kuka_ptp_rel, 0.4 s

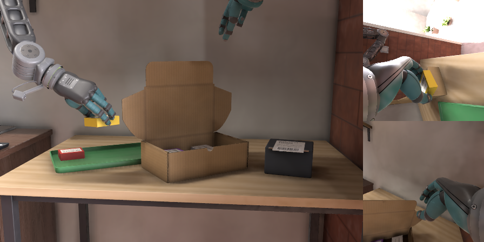R joints -2 44 -48 140 15 -44 37, 307 1 1150, 5 45 -89, 78 54 32, 30, tips 15 24 124, 24 69 125, 6 69 125, -10 40 66. L joints -19 70 -85 111 63 40 -105, 44 210 935, 68 -13 -72, 11 99 -8, 49, tips 15 -13 124, 24 -77 126, 6 -77 125, -10 -43 56. Torso joints 617. Base. Camera -621 -518 1095, 80 57 -17, 58 -81 0

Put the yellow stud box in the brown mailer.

R: PTP_REL {A1 0.09, A2 -0.06, A3 -0.01, A4 -0.06, A5 0.05, A6 -0.02, A7 -0.03}
R: GRIP(30.2)
L: PTP_REL {A1 -5.78, A2 -11.79, A3 6.94, A4 2.67, A5 20.15, A6 4.42, A7 -16.45}
L: GRIP(34.2)
L: SET_thumb({thumb_x 0.9, thumb_y -4.1, thumb_z -1.1})
L: SET_index({index_x -0.2, index_y 3.7, index_z -0.7})
L: SET_middle({middle_x 0.4, middle_y 3.8, middle_z -0.8})
